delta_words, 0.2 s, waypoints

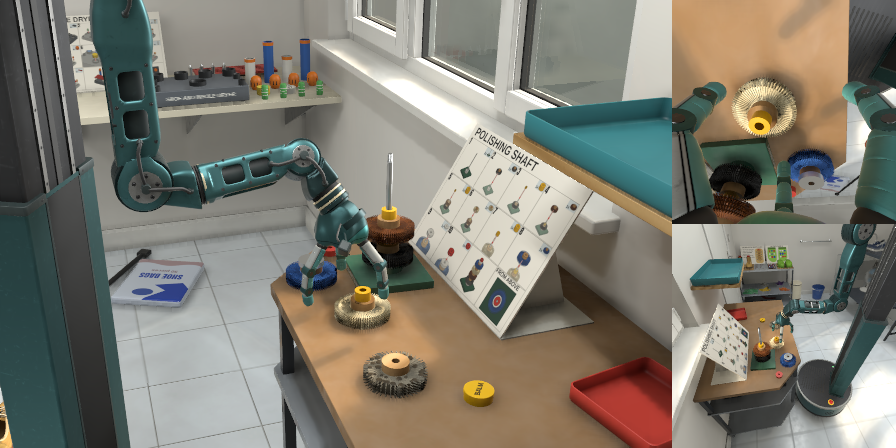R 14 670 1251, 6 100 4, -90 3 44, 134, tips 0 -75 153, 66 38 152, -65 38 153. Base. Camera 749, 0 40 91, 100 0 0

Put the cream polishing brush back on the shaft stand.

R right 0 tipaway 0 open 1t500500500i500500501m500500500 B500500500
